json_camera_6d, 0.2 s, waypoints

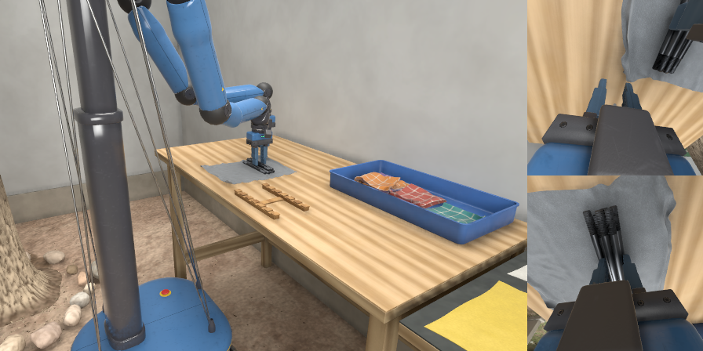R -18 -57 1554, -2 95 32, 84 -16 51, 28. L -3 -139 1678, -2 94 33, -84 16 -52, 31. Base. Camera 478, 1 -95 -32
{"right": {"position": [-0.018, -0.057, 1.554], "rotation": [-0.539, -0.277, 0.796, 0.842, -0.160, 0.515], "gripper": 0.028}, "left": {"position": [-0.003, -0.139, 1.678], "rotation": [0.542, 0.287, -0.790, -0.840, 0.164, -0.517], "gripper": 0.031}, "base": [0.000, 0.000, 0.000]}

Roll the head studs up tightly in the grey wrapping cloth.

{"right": {"position": [-0.017, -0.057, 1.554], "rotation": [-0.539, -0.276, 0.796, 0.842, -0.156, 0.516], "gripper": 0.028}, "left": {"position": [-0.001, -0.137, 1.676], "rotation": [0.543, 0.284, -0.790, -0.839, 0.151, -0.523], "gripper": 0.031}, "base": [0.000, 0.000, 0.000]}
